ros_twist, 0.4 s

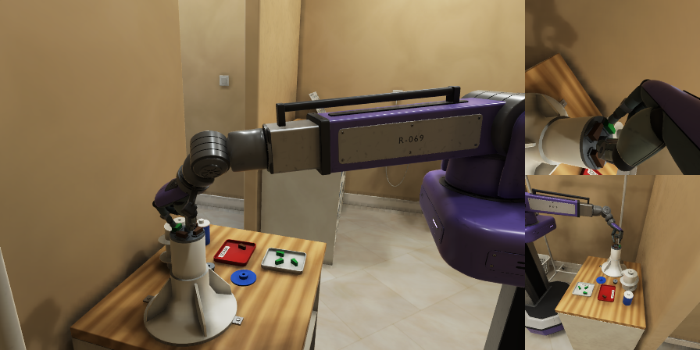R 661 143 255, 0 -44 -90, 100 0 0, 12, tips 15 26 122, 15 69 123, 6 36 87, -8 32 78, -18 32 70. Camera 304 723 584, 27 -91 -30, -96 -29 2

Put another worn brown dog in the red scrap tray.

twist: {linear: {x: 0.001, y: 0.001, z: -0.014}, angular: {x: 0.00, y: 0.00, z: 0.00}}
gripper: {position: 0.012}
thumb: {thumb_x: 0.000, thumb_y: 0.000, thumb_z: 0.000}
index: {index_x: 0.000, index_y: 0.000, index_z: 0.000}
middle: {middle_x: 0.000, middle_y: 0.000, middle_z: 0.000}
ring: {ring_x: 0.000, ring_y: 0.000, ring_z: 0.000}
little: {little_x: 0.000, little_y: 0.000, little_z: 0.000}
